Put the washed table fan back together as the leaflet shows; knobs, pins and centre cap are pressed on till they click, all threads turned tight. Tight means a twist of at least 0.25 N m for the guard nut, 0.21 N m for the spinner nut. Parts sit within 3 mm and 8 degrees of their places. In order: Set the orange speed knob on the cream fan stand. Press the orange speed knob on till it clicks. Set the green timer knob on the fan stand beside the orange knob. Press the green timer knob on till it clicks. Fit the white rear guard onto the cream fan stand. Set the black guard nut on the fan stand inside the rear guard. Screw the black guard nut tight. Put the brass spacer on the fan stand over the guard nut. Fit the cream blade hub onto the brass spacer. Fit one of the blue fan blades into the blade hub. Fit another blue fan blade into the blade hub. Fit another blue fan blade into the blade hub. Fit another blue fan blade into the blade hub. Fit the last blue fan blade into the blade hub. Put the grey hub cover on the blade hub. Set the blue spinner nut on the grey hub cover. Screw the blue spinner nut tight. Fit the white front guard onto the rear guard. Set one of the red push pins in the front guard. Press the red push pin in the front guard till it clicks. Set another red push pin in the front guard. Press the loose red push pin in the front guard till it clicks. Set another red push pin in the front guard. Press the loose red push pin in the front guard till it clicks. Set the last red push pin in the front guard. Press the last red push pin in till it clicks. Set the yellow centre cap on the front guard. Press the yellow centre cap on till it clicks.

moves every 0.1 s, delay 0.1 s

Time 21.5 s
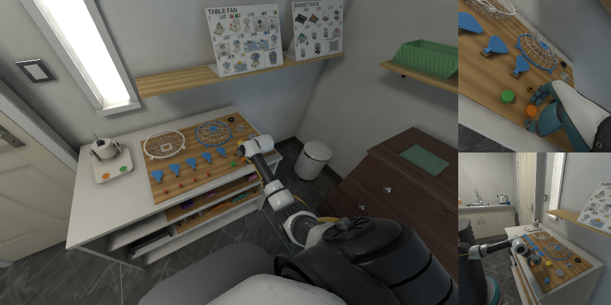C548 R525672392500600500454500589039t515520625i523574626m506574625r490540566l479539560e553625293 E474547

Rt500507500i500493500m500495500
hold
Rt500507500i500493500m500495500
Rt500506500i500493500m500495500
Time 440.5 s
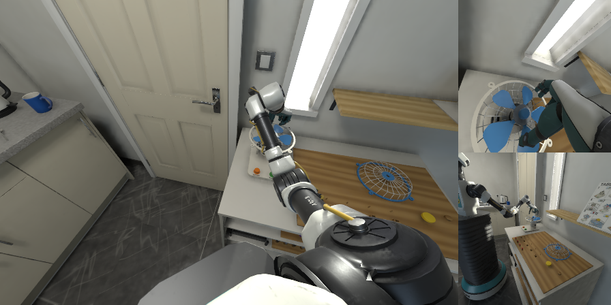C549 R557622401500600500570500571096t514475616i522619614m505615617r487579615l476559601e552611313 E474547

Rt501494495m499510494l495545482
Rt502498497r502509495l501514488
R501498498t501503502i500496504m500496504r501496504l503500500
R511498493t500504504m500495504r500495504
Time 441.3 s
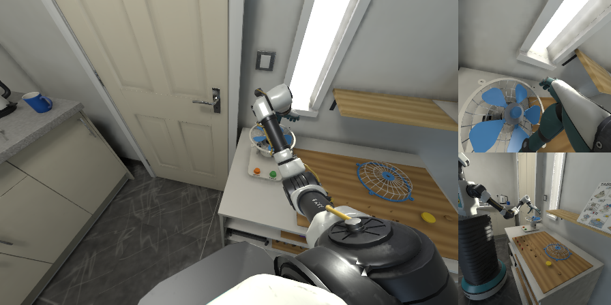C549 R565622397500600500570500572096t515469612i521624612m504623614r488624610l471618591e563611309 E474547

R557506479500498500500t500501500i501500500
R555513486500497500500t500510505i500495502m500496501
R555520493t500501501i500501500m500499500
R552527500500498500500t500510505i500495502m500496501
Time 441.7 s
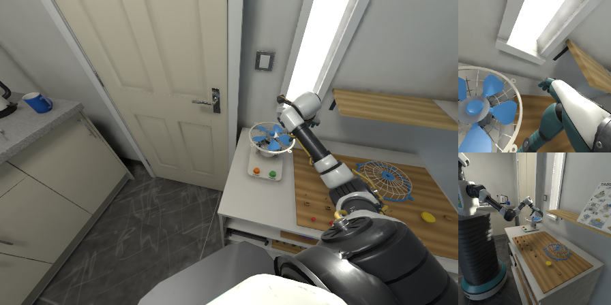C548 R588626390500600500567500574096t515476616i521619615m504619616r488622612l471618591e598598296 E474547

R550532505t501520507i500490504m500494502
R548535509500499500500t500499499i500501500m500501500
R548536510501499500500t500490495i500506498m500505499
R548537510
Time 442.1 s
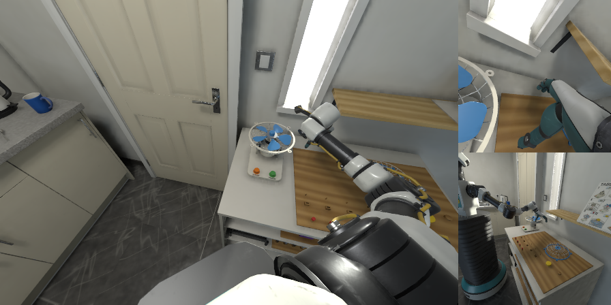C548 R607639393500600499566501575096t515484619i521616617m504617617r488622612l471618591e604593293 E474547

R546536509501498499500
R539531508
R531525506
R517514503
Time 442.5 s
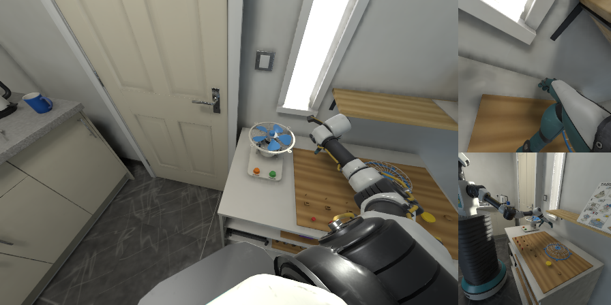C548 R624651396500600500565500576096t515473614i521621614m504622616r488622612l471618591e598598297 E474547

hold
hold
hold
hold
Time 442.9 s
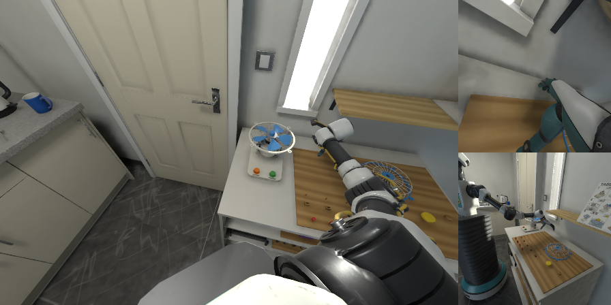C549 R627654397500600500564500576096t515473614i521621614m504622616r488622612l471618591e596599297 E474547

hold
hold
R499498499 B498497498
B494492494
B489486488
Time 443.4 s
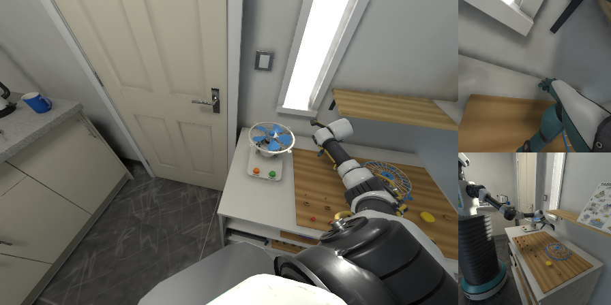C549 R627654397501600500564500576096t515473614i521621614m504622616r488622612l471618591e597599297 E474547

B485480484
B481475480
B478472478
B476470475
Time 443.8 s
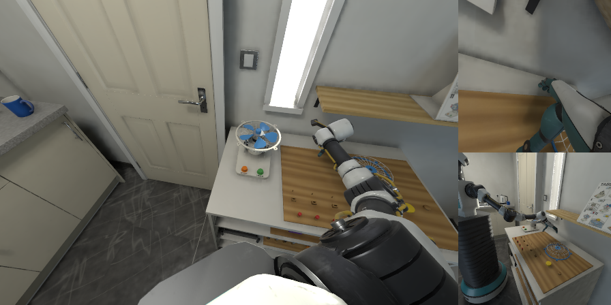C549 R627655397500600500565500576096t515473614i521621614m504622616r488622612l471618591e596599297 E474547

B476469474
B476469474
B477470476
B478472478
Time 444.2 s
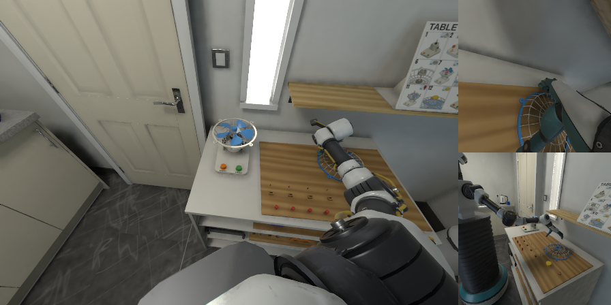C549 R627654397500600500564500576096t515473614i521621614m504622616r488622612l471618591e596599297 E474547

B481476481
B485480484
B489485488
B493491493
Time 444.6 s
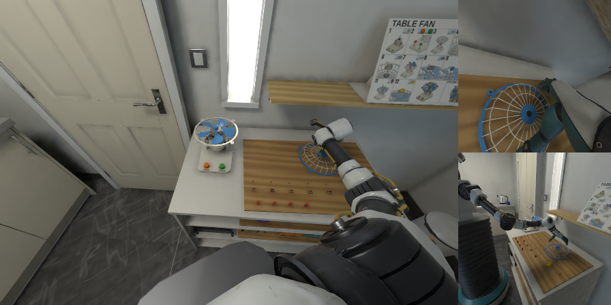C548 R626654397500600500564500576096t515473614i521621614m504622616r488622612l471618591e595599298 E474547

hold
hold
hold
hold
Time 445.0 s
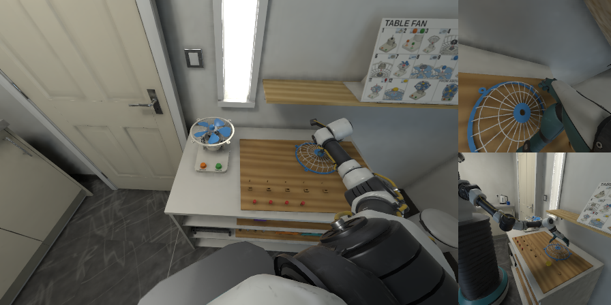C548 R626654397500600500564500576096t515473614i521621614m504622616r488622612l471618591e596599297 E474547

hold
hold
hold
hold
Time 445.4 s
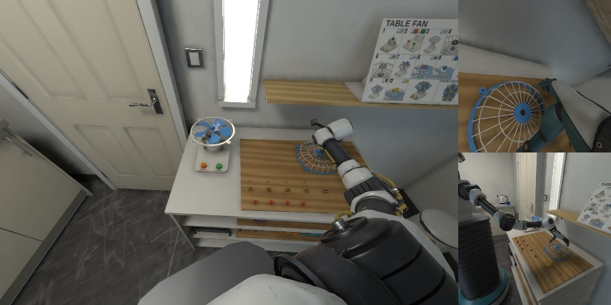C548 R627655397500600500564500576096t515473614i521621614m504622616r488622612l471618591e596599298 E474547

R496507501500499500500
R495516503
R493523503500498500500
R495522502
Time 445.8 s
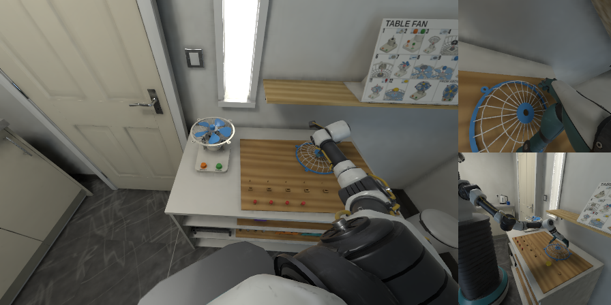C548 R626659398500600500564500577096t515473614i521621614m504622616r488622612l471618591e593600299 E474547

R497519500
R498516499
R499509499
hold
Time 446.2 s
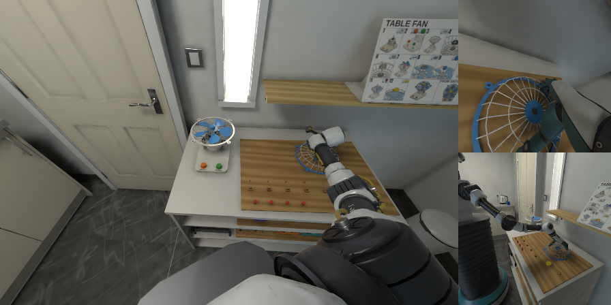C549 R625666399500600500563500578096t515473614i521621614m504622616r488622612l471618591e588604302 E474547

R499498499
Rt500502502i500494504m500494504r500494504l500495504
Rt500512508i500488508m500488508r500488508l500490509
Rt500512507i500488508m500487508r500488508l500490508
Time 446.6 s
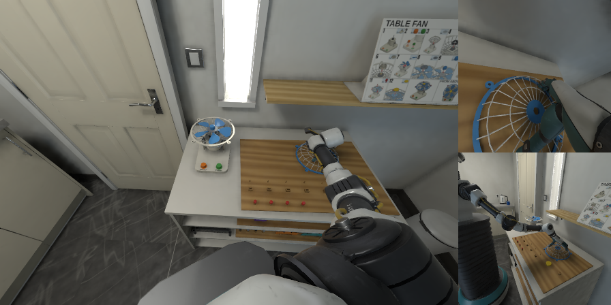C548 R625667399500600500563500578096t515476617i521616618m504616620r487618615l471614595e587604302 E474547

Ri500488507m500488506r500488506l501490508
Rt500501500i500498500m500500499r500498501l501496502
Rt500503499i499496500m500500498
Rt500509502i499495501m500500498
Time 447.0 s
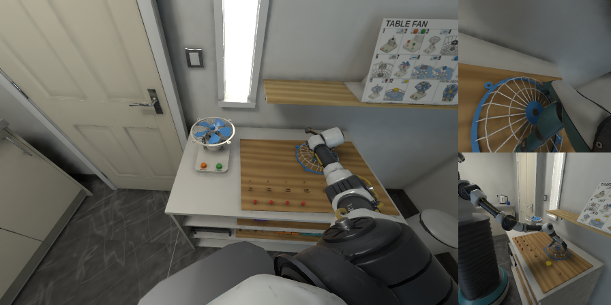C548 R625667399500600500563499578096t515477618i521613620m504613622r487610620l472605601e587604302 E474547

Rt500510503m500498500r500502499
Rt499512504i499490504m500493502r501501500l500498502
Rt499510503i499488505m500492503
Rr501499500
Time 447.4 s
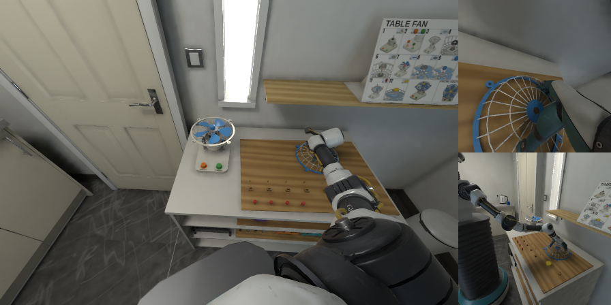C548 R625667399500600500563500578096t516481619i521614620m504614622r487612619l472606601e587604302 E474547

Rt498509502r501498501
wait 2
R499490498
R499480498
R499467499
